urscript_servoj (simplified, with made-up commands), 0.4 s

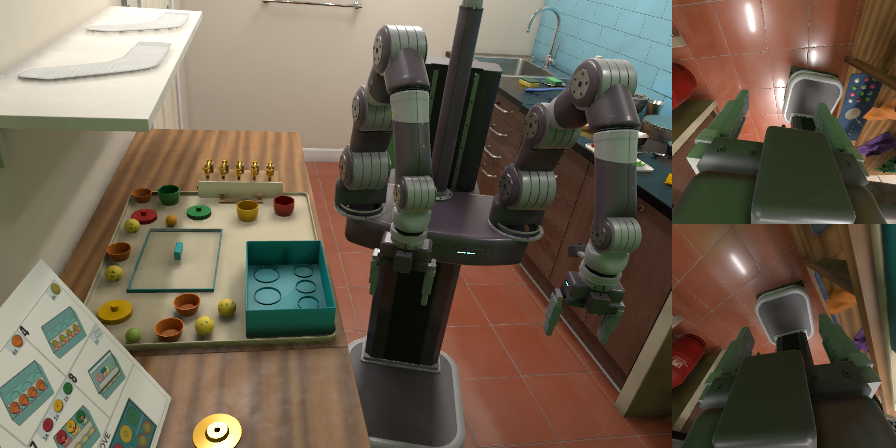R joints -21 14 5 130 1 31 26, 335 -82 49, 0 1 -100, -11 -99 -1, 94. L joints 16 10 21 119 0 30 -16, 351 272 26, 0 0 -100, 0 -100 0, 94. Torso joints 591. Base. Camera 1191 -151 681, -86 -7 -50, -13 99 8
right: servoj([-0.3650, 0.2454, 0.0913, 2.2643, 0.0168, 0.5347, 0.4590])
right: rq_move(0)
left: servoj([0.2796, 0.1734, 0.3689, 2.0856, 0.0024, 0.5154, -0.2820])
left: rq_move(0)
set_torso([0.591])
set_base([0.000, 0.000, 0.0000])

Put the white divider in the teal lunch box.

right: servoj([-0.0725, 0.0363, 0.0417, 2.3762, -0.0055, 0.6833, 0.3674])
right: rq_move(195)
left: servoj([0.2786, 0.1741, 0.3689, 2.0848, 0.0007, 0.5150, -0.2793])
set_base([0.000, 0.000, 0.0002])
